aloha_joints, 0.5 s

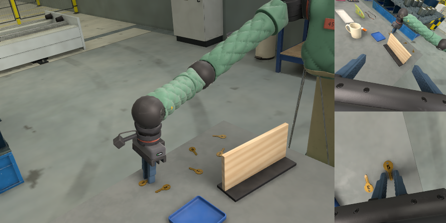R joints 65 22 -44 58 -135 98 37, 1050 -283 13, 13 -4 -99, -30 -95 0, 17. L joints 48 47 -19 107 -85 75 -17, 802 279 299, 38 -79 -49, -87 -48 9, 110. Torso joints 621. Camera 1538 251 609, -66 -58 -47, -62 78 -10
[0.835, 0.828, -0.334, 1.876, -1.478, 1.303, -0.303, 1.00, 1.132, 0.386, -0.763, 1.009, -2.358, 1.703, 0.650, 0.15, 0.621]

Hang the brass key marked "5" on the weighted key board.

[0.836, 0.828, -0.334, 1.875, -1.478, 1.303, -0.303, 1.00, 1.130, 0.386, -0.765, 1.009, -2.358, 1.702, 0.650, 0.09, 0.621]
